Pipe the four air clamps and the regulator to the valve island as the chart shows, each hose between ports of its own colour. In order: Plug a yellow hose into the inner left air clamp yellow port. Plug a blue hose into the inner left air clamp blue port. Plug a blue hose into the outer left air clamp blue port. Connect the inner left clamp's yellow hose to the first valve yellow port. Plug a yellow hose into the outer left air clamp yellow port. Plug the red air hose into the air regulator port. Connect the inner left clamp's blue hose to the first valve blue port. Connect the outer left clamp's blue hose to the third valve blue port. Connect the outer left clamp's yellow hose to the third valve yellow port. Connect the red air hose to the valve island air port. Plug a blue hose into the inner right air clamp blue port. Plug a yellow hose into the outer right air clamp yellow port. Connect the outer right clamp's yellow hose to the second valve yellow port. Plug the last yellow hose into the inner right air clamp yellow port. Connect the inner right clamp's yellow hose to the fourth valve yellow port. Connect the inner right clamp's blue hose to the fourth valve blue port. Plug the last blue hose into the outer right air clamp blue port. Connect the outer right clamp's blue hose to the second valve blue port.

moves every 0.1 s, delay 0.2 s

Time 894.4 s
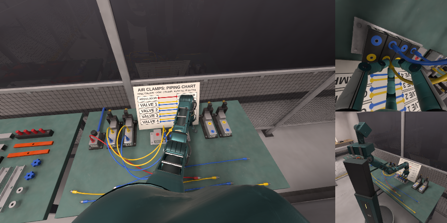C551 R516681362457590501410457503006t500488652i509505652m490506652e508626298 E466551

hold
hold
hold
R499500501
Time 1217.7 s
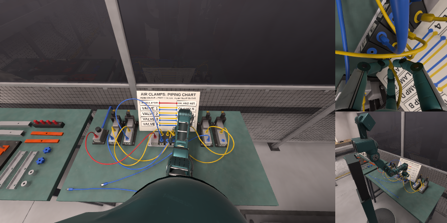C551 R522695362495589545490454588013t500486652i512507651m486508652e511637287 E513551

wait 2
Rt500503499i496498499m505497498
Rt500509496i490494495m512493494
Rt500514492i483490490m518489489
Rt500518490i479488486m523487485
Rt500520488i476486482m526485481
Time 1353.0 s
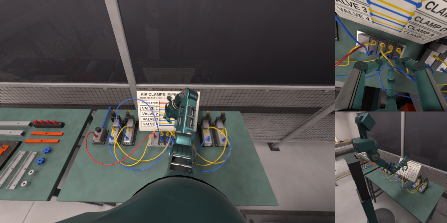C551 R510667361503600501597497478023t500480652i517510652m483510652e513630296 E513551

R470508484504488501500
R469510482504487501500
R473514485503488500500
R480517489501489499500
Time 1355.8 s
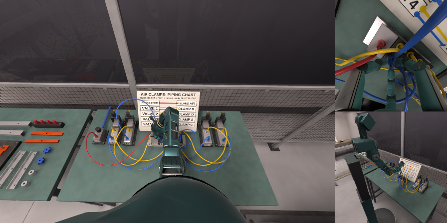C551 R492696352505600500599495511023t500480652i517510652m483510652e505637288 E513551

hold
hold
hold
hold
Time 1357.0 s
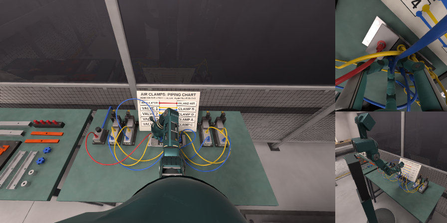C551 R491697352505600501599495511013t500486653i513508652m487508652e504637287 E513551

Rt500499500i496498500m504498500
Rt500511494i487492492m513492492
Rt500523486i473485479m527484479
Rt500533476i464479464m537479464
Rt500531477
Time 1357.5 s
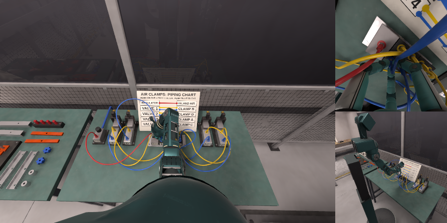C551 R491697352505600501599495511006t500489652i510506652m490506652e504637287 E513551

Rt500530478i465480467m535480466
hold
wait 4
R501498501
R501497501
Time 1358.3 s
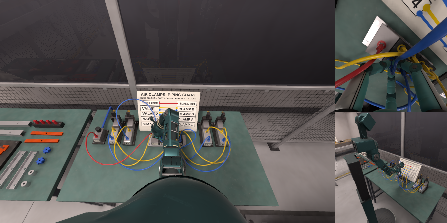C551 R491697352505600501599495511005t500490651i509505651m491505652e505637287 E513551

hold
R500496500
hold
hold
hold
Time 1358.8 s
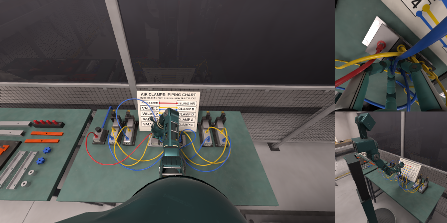C551 R492697352505600500599495511005t500490651i509505651m490505652e505637287 E513551

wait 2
R500498500
R500501500
R501504500
R501508500
R501510499
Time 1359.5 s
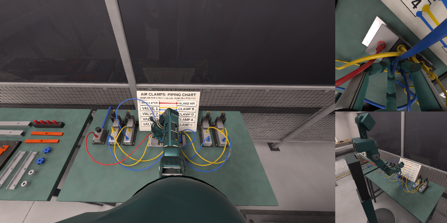C551 R491697352505600501599495511005t500490651i509505651m491505651e505637288 E513551

R501511499499500499500
hold
hold
R501510499
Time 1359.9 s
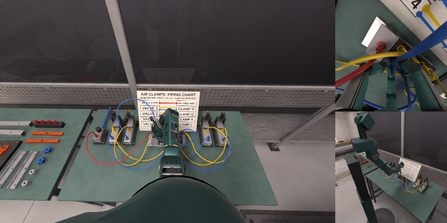C551 R491698353505600501599495511005t500490651i509505651m491505651e505637289 E513551

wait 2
R501508499
R501507499
R501504499
R501501499
R500500499
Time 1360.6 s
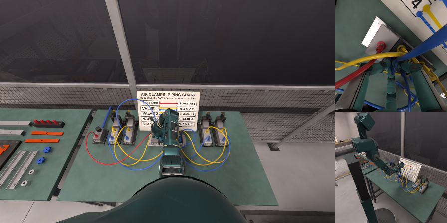C551 R491697353505600501599494511005t500490651i509505651m491505651e505637289 E513551

R500499499
R500498499
hold
hold
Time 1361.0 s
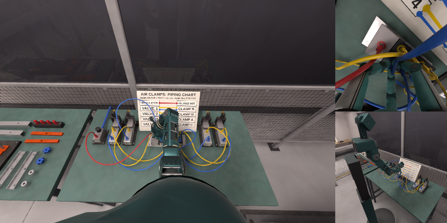C551 R491697352506600500599494511005t500490651i509505651m491505651e504637287 E513551

hold
hold
R501497499
hold
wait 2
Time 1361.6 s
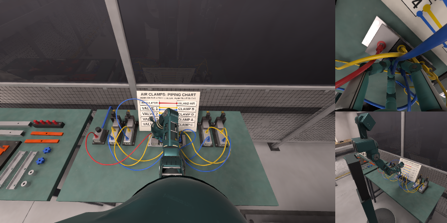C551 R492697351506600500599494511005t500490651i509505651m491505651e505637287 E513551

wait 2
Rt500516491i480488486m520488486
Rt500500501i499500500m501500500
R500498499t500499500i501500500m499500500
R500498499t500499499i501501499m499501499
R500497499t500499499i501501499m499500499
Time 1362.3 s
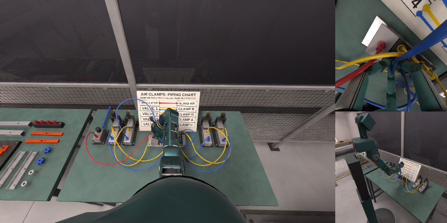C551 R492697352506600500599494511009t500488653i511506652m489506652e504637287 E513551

R500494500t500498499i501501499m499501499
R500489500t500494500i505503500m495503500
R500484500m495503501
R500479499i504502501
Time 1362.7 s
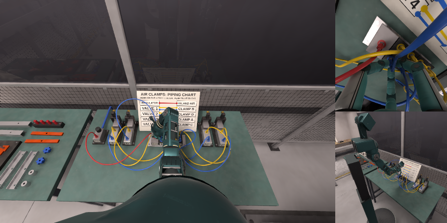C551 R491693352506600501599494511016t500483652i514508651m486508651e504637288 E513551

R500476499t500498501
R500473500501501501500
R500472500503502501500
R501472499505504502500
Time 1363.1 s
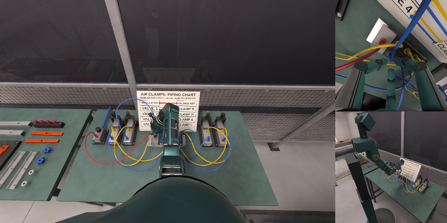C551 R491684352505600501599495511023t500480652i517510652m483510652e505637288 E513551

R501474499506505503500
R500480499505504502500
R500488499504503501500
R500495500
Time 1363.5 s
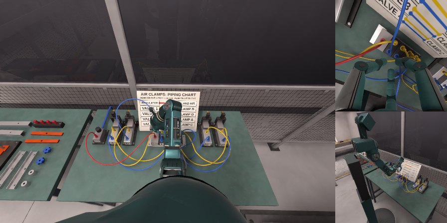C551 R491672352502599510600497504023t500480653i517510652m483510652e505638286 E513551

hold
hold
hold
hold
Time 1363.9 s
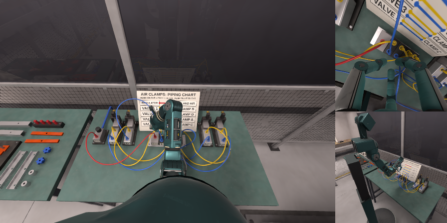C551 R492672352502599511600497503023t500480653i517510652m483510652e505639285 E513551

hold
hold
R500501501
hold
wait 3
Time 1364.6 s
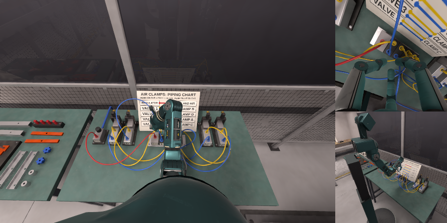C551 R492672352502599511600497503023t500480653i517510652m483510652e505639285 E513551

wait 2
R497497496500502504500t500495500i505503500m495503500
R494493490501504508500t500489500i510506500m490506500
R490487481502506514500t500484500i514508500m486508500
R486482473503508520500t500482500i516509500m484509500
R482477464503510526500t500482500i516509500m483510500
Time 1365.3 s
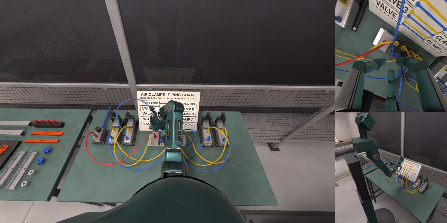C551 R489669348491599513600509498041t500470653i525514652m475514652e507641280 E513551

R480475457502511530500t500482500i517510500m483510500
R480474452502511532500t500484500i516509500m484509500
R480474452502511532500
R481476457501509529500
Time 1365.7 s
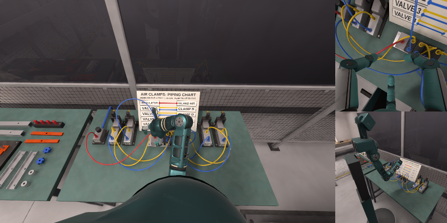C551 R480659333460589520589544486080t500451653i542524653m458524653e507648259 E513551

R484480463501508525500
R489486474500506518500
R493491483500504512500
R496496493
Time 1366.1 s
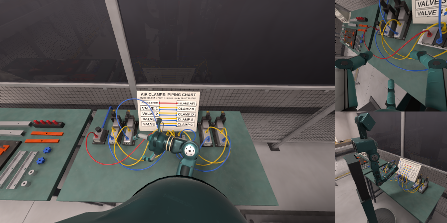C551 R472649316432567530562574477098t500443653i550529653m450529652e502650237 E513551

R499499498500500502500
hold
hold
hold
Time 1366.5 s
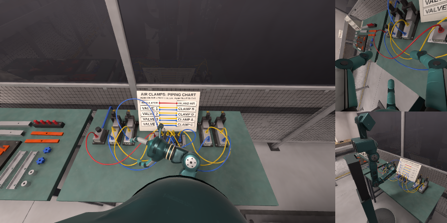C551 R471647313427561531556579475098t500443653i550529653m450529652e500650234 E513551

hold
hold
hold
hold
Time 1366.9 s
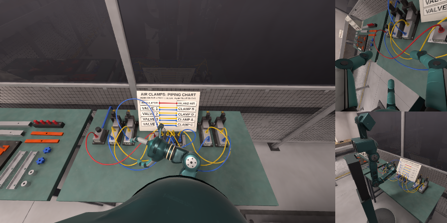C551 R471647313427561531556579475098t500443653i550529653m450529652e500650234 E513551

hold
hold
hold
hold
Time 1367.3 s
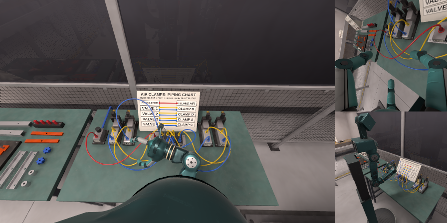C551 R471647313427561531556579475098t500443653i550529653m450529652e500650234 E513551

done
